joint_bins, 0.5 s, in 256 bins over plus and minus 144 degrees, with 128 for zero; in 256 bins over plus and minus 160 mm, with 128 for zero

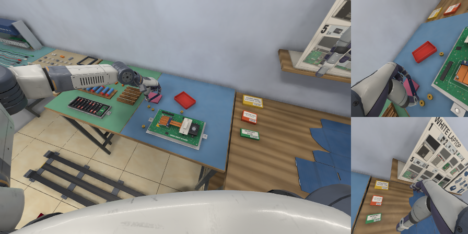R joints 136 82 -100 120 -106 115 -103, 410 -450 366, 0 0 -100, 62 -79 0, 96, tips 15 -12 123, 21 106 124, 4 106 125, -13 107 122, -28 104 102. L joints 93 31 -112 84 95 -31 0, 629 65 69, 2 -3 -100, -62 79 -3, 36, tips 16 -11 125, 15 -78 125, 6 -45 63, -10 -43 56, -22 -41 51. Torso joints 681. Base. Head -5 54. Camera 122 -7 563, 59 -5 -81, -9 -100 0

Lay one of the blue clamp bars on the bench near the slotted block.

128 128 128 128 128 128 128 255 128 128 128 128 128 128 128 128 128 128 128 128 128 128 128 117 118 145 96 144 110 86 54 128 128 128 128 128 128 128 128 128 128 128 128 128 128 128 130 128 128 128 128 128
